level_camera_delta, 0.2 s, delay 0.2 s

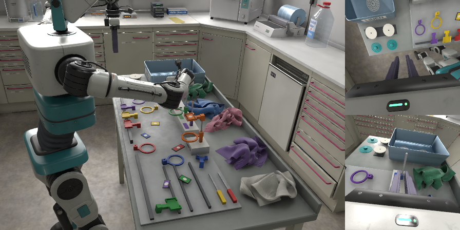R 25 652 1470, -20 55 81, 97 0 24, 14. L -281 483 1542, 0 100 0, 24 0 -97, 24. Base. Camera 738, 2 49 87, 100 -3 0

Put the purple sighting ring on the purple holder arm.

R503490485500500500500 B500500500
